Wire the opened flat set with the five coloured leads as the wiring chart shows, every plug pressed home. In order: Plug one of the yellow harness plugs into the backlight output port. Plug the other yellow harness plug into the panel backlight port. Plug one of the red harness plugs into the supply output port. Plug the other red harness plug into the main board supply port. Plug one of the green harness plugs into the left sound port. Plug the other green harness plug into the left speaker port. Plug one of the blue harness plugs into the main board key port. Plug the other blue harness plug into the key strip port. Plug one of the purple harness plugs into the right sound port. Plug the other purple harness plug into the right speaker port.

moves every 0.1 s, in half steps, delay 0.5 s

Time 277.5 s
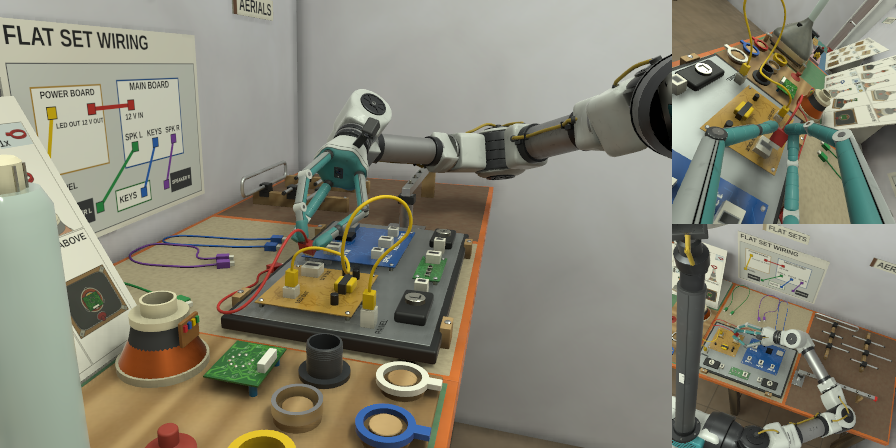C516 R490556421472546416404487525011t500485701i506504699m505512698e585543528

R500498498502500500500t500509501
R499494506511500497500t500508502
R496490517525502492500t500509500
R494486525536502488500t500510498
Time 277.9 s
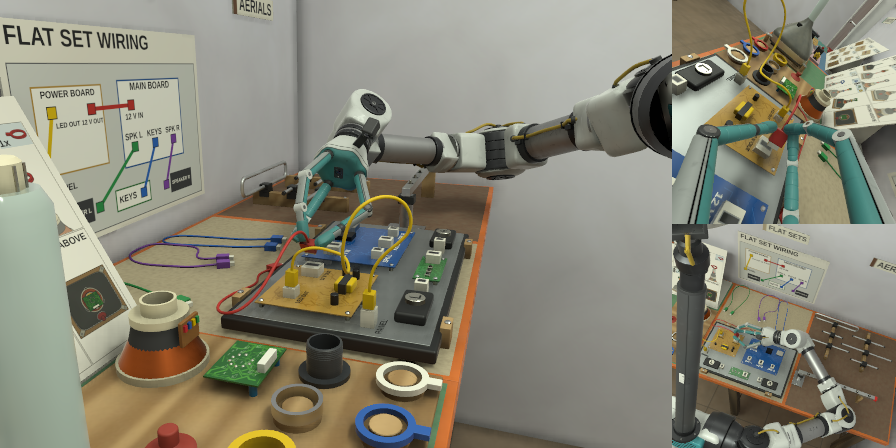C516 R490556421472546416404487525011t500483698i506503699m504512698e585543528

R493484529543502486500t500510495
R493488529545502485500t500505496
R495490528548502483500t500502496e445418490
R496494526548504483500t500503496e444418486
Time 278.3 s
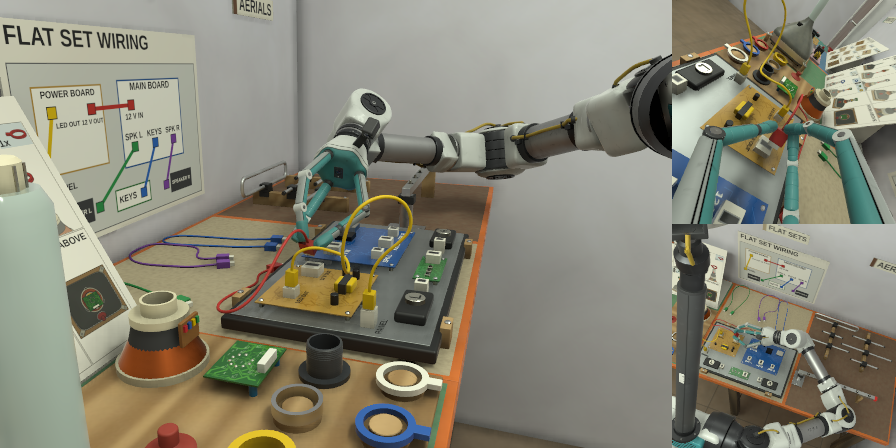C516 R490556422472547416404487525011t500483701i506503699m505512698e585543528

R498498524549504484500t500506496
R499504522549504484500t500510497
R499510520549502484500t500512499
R499518514548502483500t500510501
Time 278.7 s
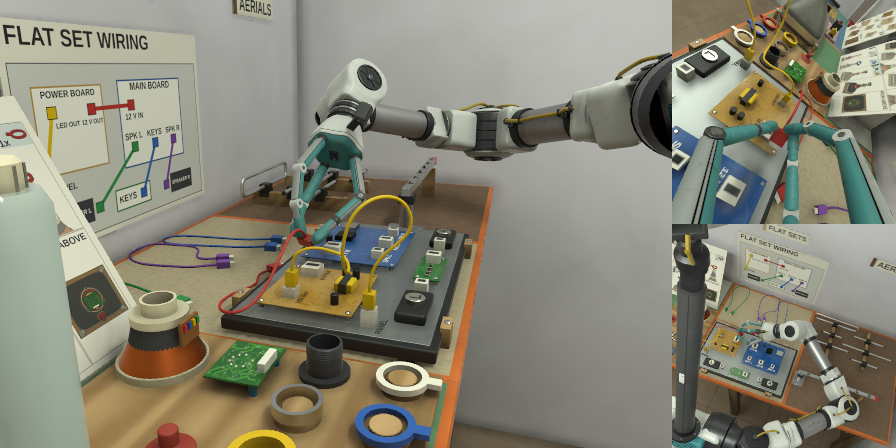C516 R489555427475564428403488523011t500484701i506503699m505512698e578532528

R500524510547504485500t500509501
R499528504538502489500t500511499
R500528502524502494500t500512497
R500522500t500512494
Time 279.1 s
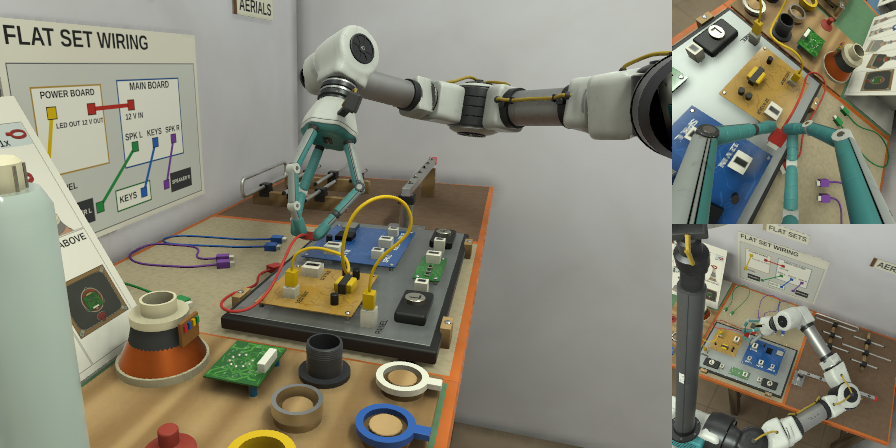C516 R489557432480582447403491522011t500482698i506502699m504511698e569520526

Rt500508495
Rt500505496
R503498497502500500500t500506495
Rt500507496
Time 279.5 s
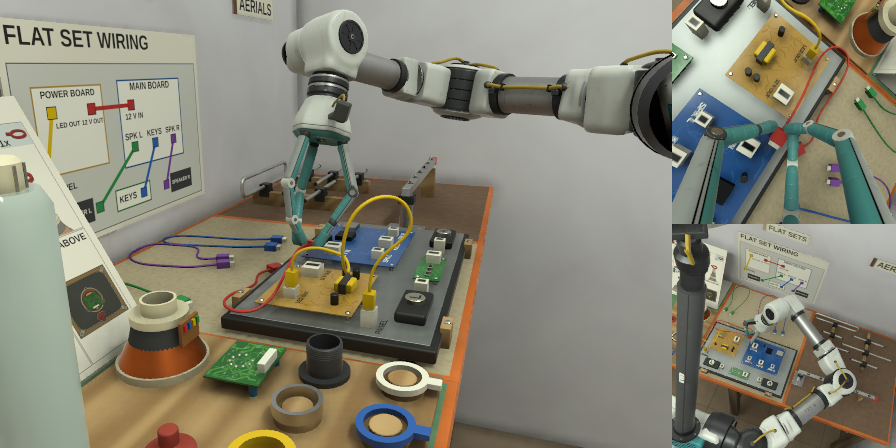C516 R489561436487594469403494522011t500484702i507503699m505512698e560512520

Rt500509497
Rt500510500
R500498498t500495499i503503500m484495500
Rt500492497
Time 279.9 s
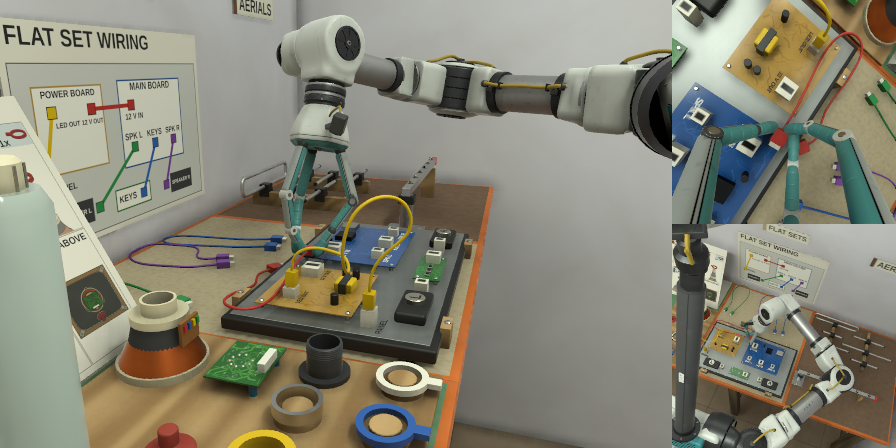C516 R489564437488596473403494522012t500484699i507503699m505512698e558511518

Rm483497501
Rt500493499m482498501
Rt500497501m482500501
Rt500500502m487505501
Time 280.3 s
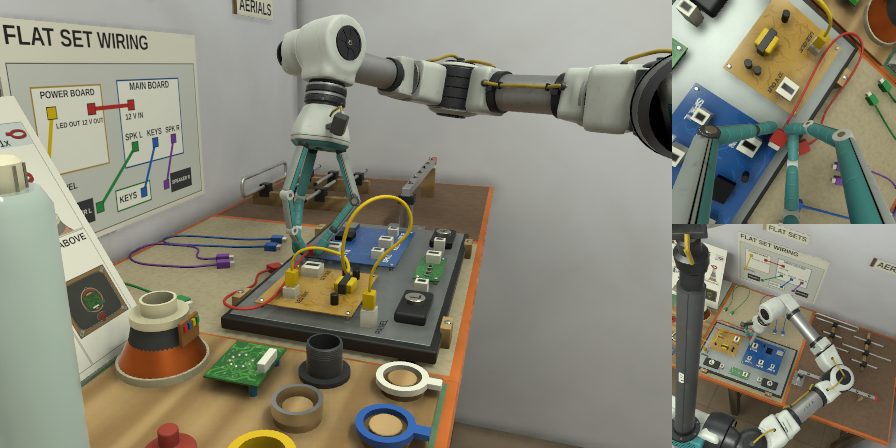C516 R489564437488596474403494522011t500484699i506503699m505512698e558511518

Rm498507501
Rm503510501
Rm507509501
Rt500499501m504500500
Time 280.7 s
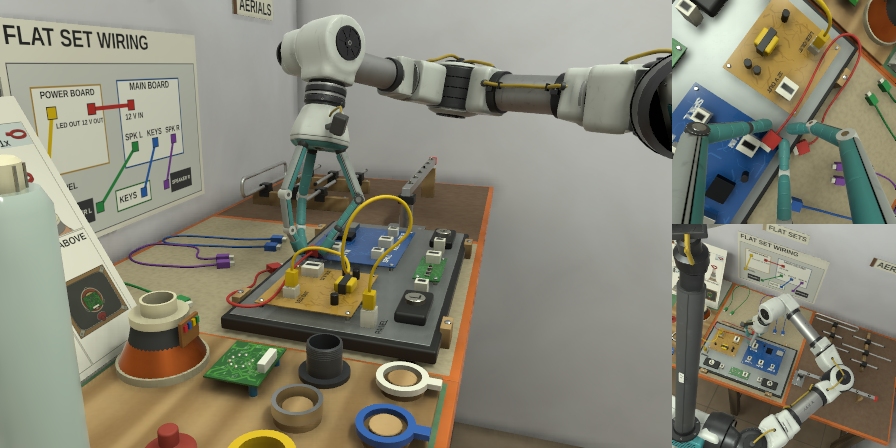C516 R489564437488596474403494522023t500474696i509506699m484508699e558511518

Rt500498501m501495499
Rt500498501m499494499
hold
hold
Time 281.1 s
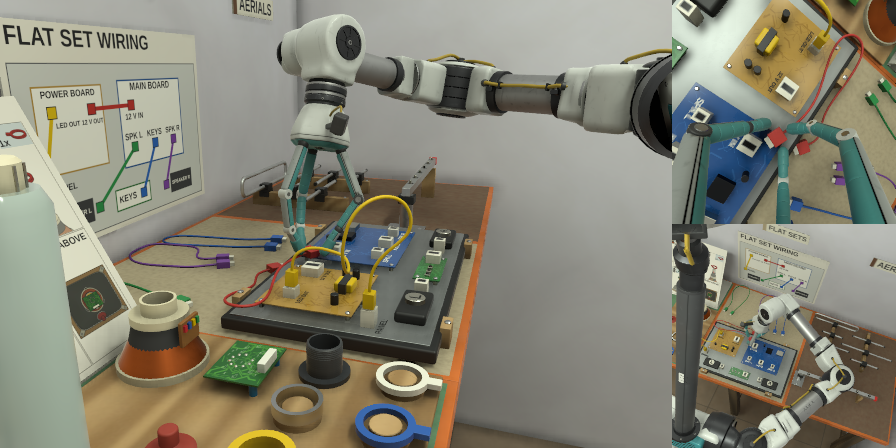C516 R489564437488596474403494522030t500474698i509506699m476515700e558511518

R501484496500504498500t500499500
R501472494501512494500
R500468492506534485500
R499474489510556478500
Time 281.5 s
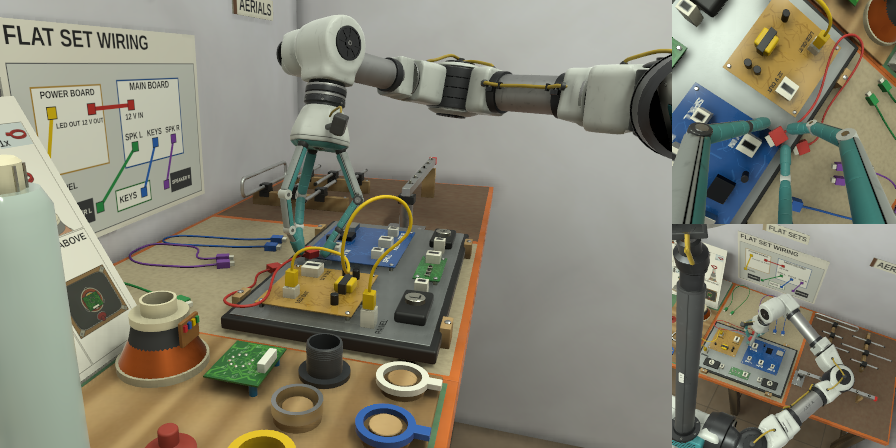C516 R489564437488596474403494522029t500472699i509506699m479513699e558511518

R499484489513574472500
R497490487516582471500e457460456
R497492487517586471500
R497494487521588474500
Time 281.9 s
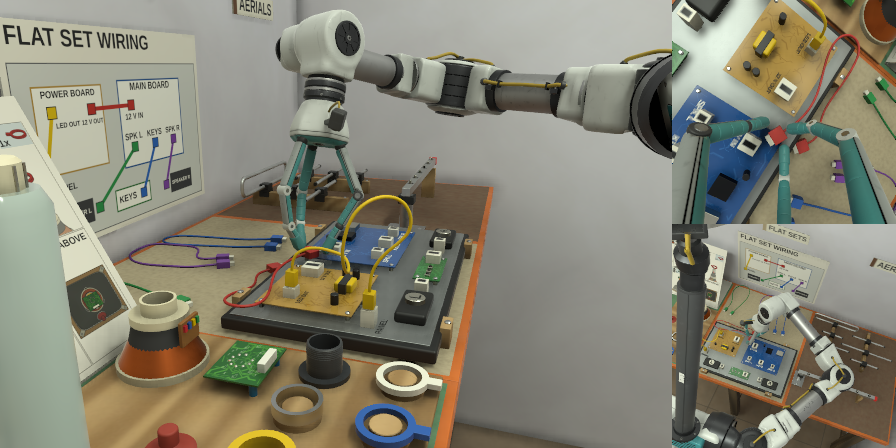C516 R489562436489596475403495525030t500471699i509506699m479513699e558510518

R500494485522588477500
R500496485524590479500
R500496485527590482500
R497498487529588485500
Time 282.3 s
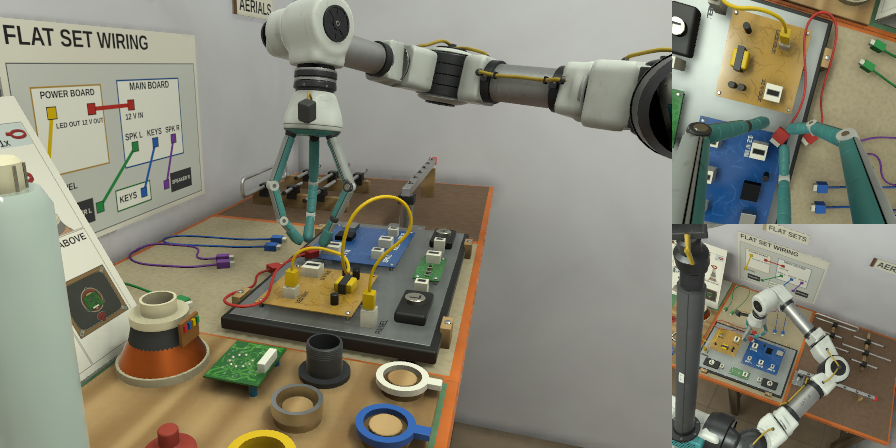C516 R489560436495599484420506560030t500471699i509506699m479512699e552505513

R497500487530588489500
R497500487531588491500e467472442
R498502485534588494500e470454437
R498500485536588497500e473452435
